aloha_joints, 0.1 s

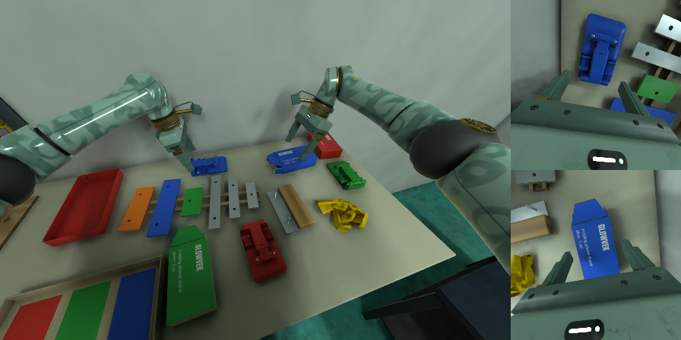R joints 103 15 -84 39 -107 111 59, 667 -130 890, -14 38 -91, 94 33 -1, 90. L joints 95 37 -73 77 122 -108 -5, 628 214 877, 5 -21 -98, -98 -22 0, 88. Torso joints 202. Base. Camera 210 1 1236, 71 1 -71, 1 -100 0
[1.661, 0.651, -1.280, 1.340, 2.138, -1.890, -0.081, 0.80, 1.797, 0.268, -1.461, 0.674, -1.875, 1.932, 1.022, 0.82, 0.202, 0.000, 0.000, 0.000]

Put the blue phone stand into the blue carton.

[1.660, 0.651, -1.280, 1.340, 2.138, -1.889, -0.081, 0.80, 1.795, 0.272, -1.456, 0.683, -1.875, 1.923, 1.030, 0.82, 0.202, 0.000, 0.000, 0.000]
